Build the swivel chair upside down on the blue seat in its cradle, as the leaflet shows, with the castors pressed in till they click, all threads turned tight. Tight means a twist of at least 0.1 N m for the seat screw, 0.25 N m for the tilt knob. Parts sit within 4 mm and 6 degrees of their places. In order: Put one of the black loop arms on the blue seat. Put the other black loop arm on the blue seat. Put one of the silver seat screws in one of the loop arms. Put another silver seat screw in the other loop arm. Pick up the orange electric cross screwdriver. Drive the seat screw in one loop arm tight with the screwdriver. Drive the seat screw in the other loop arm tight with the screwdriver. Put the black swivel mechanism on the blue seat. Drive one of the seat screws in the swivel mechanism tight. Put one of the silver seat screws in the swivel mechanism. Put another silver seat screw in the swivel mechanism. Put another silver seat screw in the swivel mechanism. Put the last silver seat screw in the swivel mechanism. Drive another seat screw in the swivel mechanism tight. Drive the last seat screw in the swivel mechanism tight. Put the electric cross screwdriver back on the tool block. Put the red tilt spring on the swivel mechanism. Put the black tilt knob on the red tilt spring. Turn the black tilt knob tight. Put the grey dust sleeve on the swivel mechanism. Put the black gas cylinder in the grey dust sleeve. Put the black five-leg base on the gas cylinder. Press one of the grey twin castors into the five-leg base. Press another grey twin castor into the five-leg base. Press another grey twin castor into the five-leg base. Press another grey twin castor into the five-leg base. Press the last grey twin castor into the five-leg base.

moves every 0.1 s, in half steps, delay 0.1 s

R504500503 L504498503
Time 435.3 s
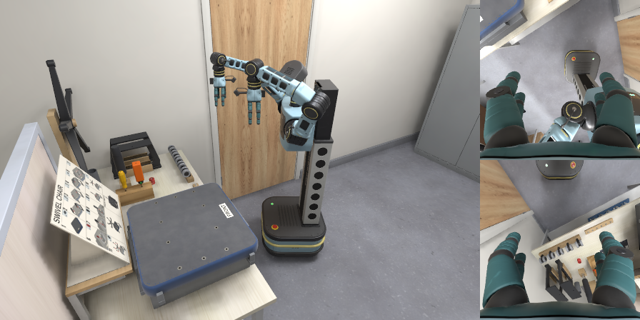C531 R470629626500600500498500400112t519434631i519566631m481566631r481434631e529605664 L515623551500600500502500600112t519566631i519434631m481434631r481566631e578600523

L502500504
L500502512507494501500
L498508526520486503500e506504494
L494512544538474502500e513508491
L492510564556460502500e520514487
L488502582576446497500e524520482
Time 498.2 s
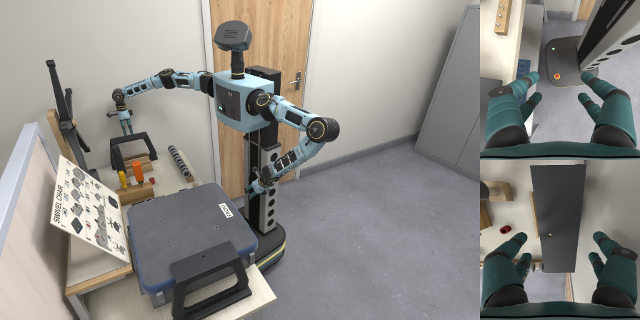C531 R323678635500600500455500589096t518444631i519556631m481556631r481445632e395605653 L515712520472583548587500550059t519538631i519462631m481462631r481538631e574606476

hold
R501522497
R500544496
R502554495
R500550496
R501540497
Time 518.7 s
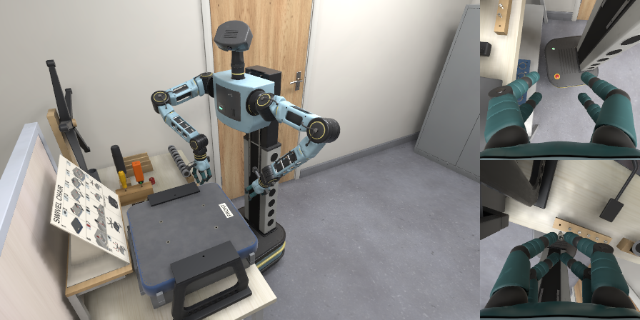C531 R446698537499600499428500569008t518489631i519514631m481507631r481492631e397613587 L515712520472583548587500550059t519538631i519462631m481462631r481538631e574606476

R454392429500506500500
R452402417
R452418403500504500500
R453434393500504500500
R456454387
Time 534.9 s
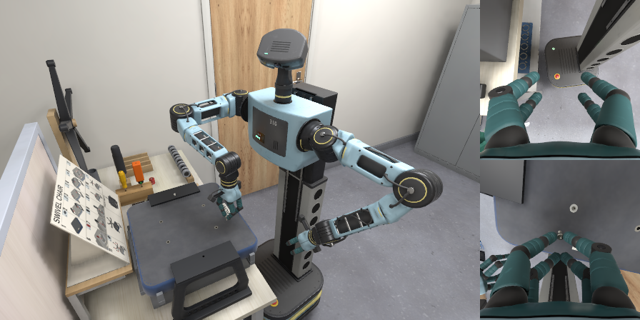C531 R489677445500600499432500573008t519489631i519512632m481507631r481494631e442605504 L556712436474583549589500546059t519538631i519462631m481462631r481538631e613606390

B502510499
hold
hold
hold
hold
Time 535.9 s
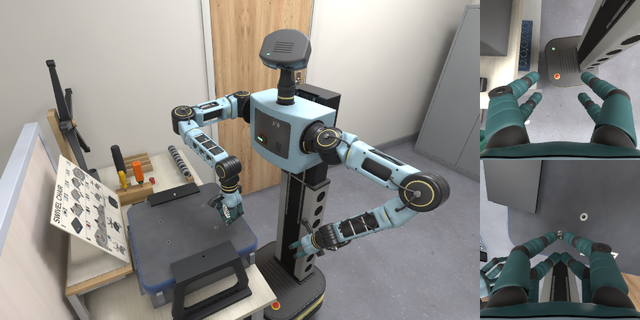C531 R487677438500600500432500574008t519489631i519512632m481507631r481494631e445605499 L557712434474583549589500546059t519538631i519462631m481462631r481538631e613606387

R442504402
R439504397500504500500
R443506404
R449506416
R464510438496502502500
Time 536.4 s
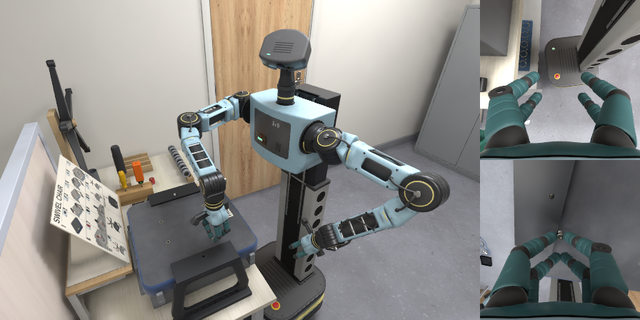C531 R476679418501600501434499575008t519489631i519512632m481507631r481494631e453609489 L557712434474583549589500546059t519538631i519462631m481462631r481538631e613606387

R475514459
R486510478
hold
hold
hold
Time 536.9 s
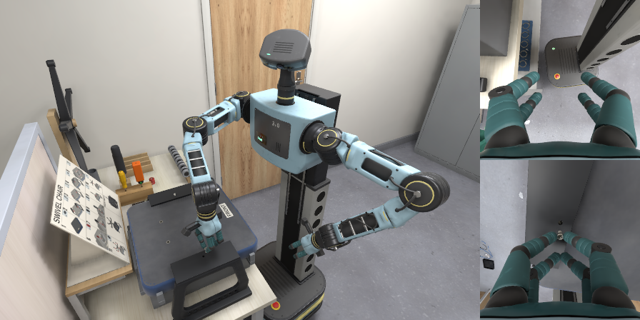C531 R472681412500600500434500576008t519489631i519512632m481507631r481494631e457610486 L557712434474583549589500546059t519538631i519462631m481462631r481538631e613606388

R501500502
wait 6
R496502500
R492506498
R488508495
R488508495
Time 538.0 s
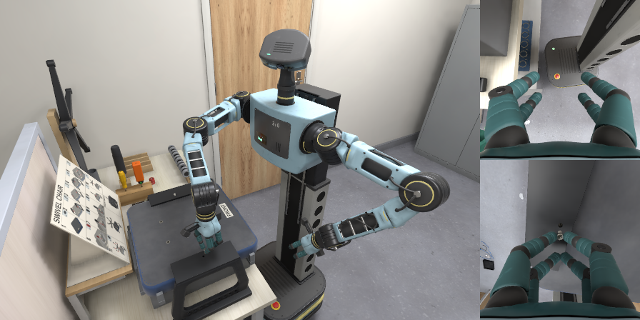C531 R471682411500600500434500576008t519489631i519512632m481507631r481494631e458611485 L557712434474583549589500546059t519538631i519462631m481462631r481538631e613606387

R492508498
R495508498
R496508502
R498508501
R499508503
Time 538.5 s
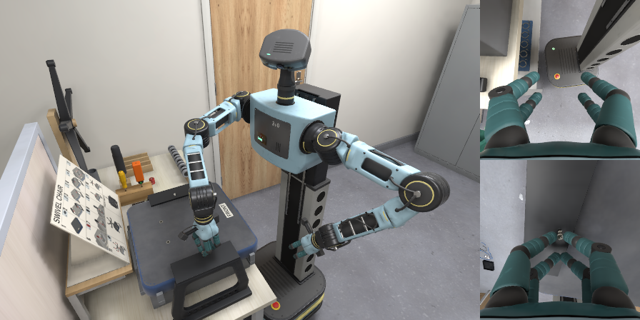C531 R470684410500600500434500576008t519489631i519512632m481507631r481494631e459612485 L557712434474583549589500546059t519538631i519462631m481462631r481538631e613606387

R501506502
R502506504
R502508504
R500508504
R499508503
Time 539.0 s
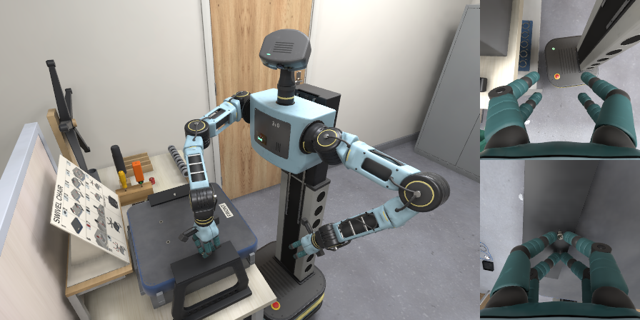C531 R470686410500600500434500576008t519489631i519512632m481507631r481494631e459613485 L557712434474583549589500546059t519538631i519462631m481462631r481538631e613606387

hold
hold
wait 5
Rt500501500i500499500m500499500r500501500
Rt500499500i500499500m500499500r500499500
Rt500498500i500502500m500502500r500498500
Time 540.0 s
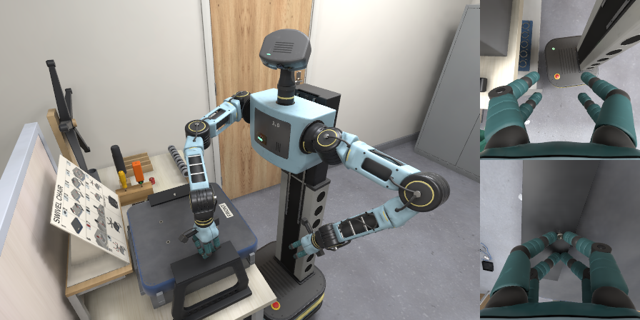C531 R470686410500600500434500576008t519488632i519513632m481508631r481493631e459613485 L557712434474583549589500546059t519538631i519462631m481462631r481538631e613606387

Rt500496500i500505500m500505500r500496500
Rt500492500i500509500m500512500r500490500
Rt500495500i500509500m500513500
Ri500508500m500512500
Ri500505499m500505499
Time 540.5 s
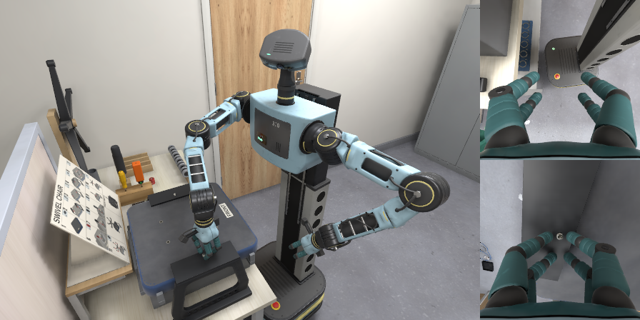C531 R470686410500600500434500575023t519481632i519520631m481519631r481484631e459613485 L557712434474583549589500546059t519538631i519462631m481462631r481538631e613606387

Rm500499500
Ri500501500
Rt500501499i500496500
Rr500499500
Rm500499500
